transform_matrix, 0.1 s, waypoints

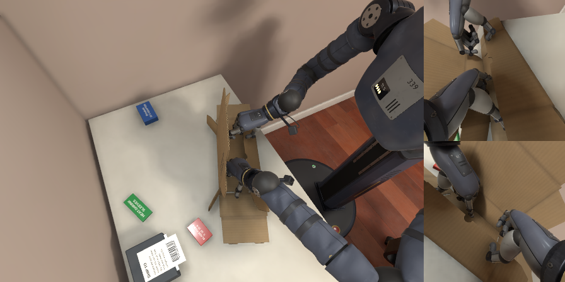R 483 -62 45, 30 4 -95, 94 14 30, 25, tips 15 20 105, 16 77 108, 6 44 74, -10 40 66, -21 39 60. L 525 77 11, 33 2 -94, -11 99 -1, 76, tips 14 16 120, 15 -107 123, 6 -43 74, -10 -40 66, -21 -39 60. Base. Camera 622 381 776, -4 -52 -85, -100 9 0
right matrix: -0.143 0.943 0.301 0.483 0.990 0.136 0.044 -0.062 0.001 0.304 -0.953 0.045; gripper: 0.025; thumb: 0.015 0.020 0.105; index: 0.016 0.077 0.108; middle: 0.006 0.044 0.074; ring: -0.010 0.040 0.066; little: -0.021 0.039 0.060
left matrix: -0.939 -0.106 0.327 0.525 -0.104 0.994 0.022 0.077 -0.327 -0.013 -0.945 0.011; gripper: 0.076; thumb: 0.014 0.016 0.120; index: 0.015 -0.107 0.123; middle: 0.006 -0.043 0.074; ring: -0.010 -0.040 0.066; little: -0.021 -0.039 0.060
base: 0.000 0.000 0.000

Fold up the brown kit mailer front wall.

right matrix: -0.141 0.944 0.297 0.486 0.990 0.135 0.039 -0.063 -0.003 0.300 -0.954 0.021; gripper: 0.027; thumb: 0.015 0.017 0.106; little: -0.020 0.039 0.059
left matrix: -0.948 -0.103 0.302 0.523 -0.092 0.995 0.050 0.079 -0.305 0.020 -0.952 -0.004; gripper: 0.072; thumb: 0.016 0.016 0.121; index: 0.022 -0.103 0.126
base: 0.000 0.000 -0.001
